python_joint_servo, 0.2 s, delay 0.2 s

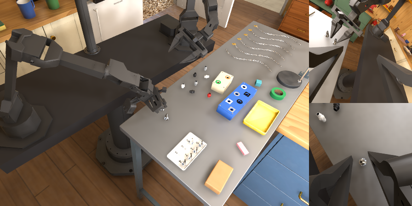R joints 53 27 90 20 32 147, 370 3 896, 17 53 -83, 95 -31 0, 31. L joints 31 -5 125 79 57 90, 295 136 1027, -9 -90 -42, -94 -6 33, 66. Camera 773 -408 1582, -48 43 -77, 65 76 2
right.servo_j([0.924, 0.471, 1.569, 0.353, 0.561, 2.562])
right.gripper.move(0.031)
left.servo_j([0.534, -0.079, 2.179, 1.372, 1.001, 1.565])
left.gripper.move(0.066)

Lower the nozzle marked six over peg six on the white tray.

right.servo_j([0.926, 0.489, 1.580, 0.366, 0.531, 2.550])
right.gripper.move(0.024)
